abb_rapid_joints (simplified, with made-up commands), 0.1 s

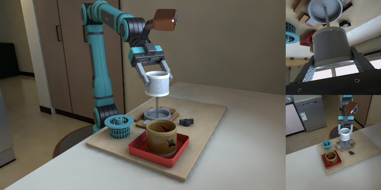R joints 37 -16 118 1 28 -1, 537 -360 153, 61 -45 -65, 60 80 0, 76. Camera 775 -963 321, -41 85 -32, 90 43 -2
MoveAbsJ [37.2,-15.8,118.3,0.7,28.2,-1.1], v10, fine, tool0;
g_MoveTo 76.0;

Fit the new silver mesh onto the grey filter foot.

MoveAbsJ [37.2,-15.2,121.9,0.8,23.9,-1.1], v200, fine, tool0;
g_MoveTo 73.8;
